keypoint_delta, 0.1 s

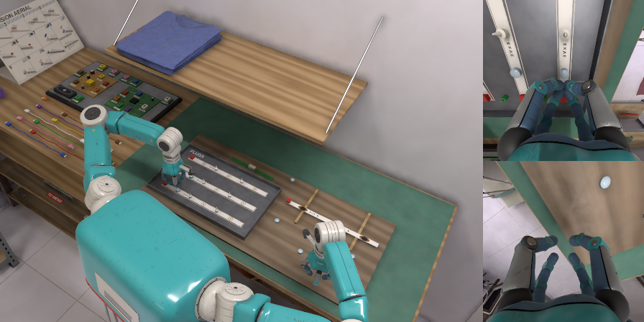R 265 1197 697, 0 100 0, 96 0 -29, 28, tips 0 -21 123, 21 0 123, 0 21 123, -21 0 123. L -217 1239 1100, 0 100 0, 23 0 -97, 3, tips 0 9 122, 9 0 123, 0 -8 123, -8 0 123. Base. Camera 2116, 2 71 70, 100 -3 0

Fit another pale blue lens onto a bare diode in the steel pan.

R547520492497501501505501499t500500500i501500500m500501500r499500500 L469487525505500476494501524t500511501i513500501m500486500r487500500 B500500500
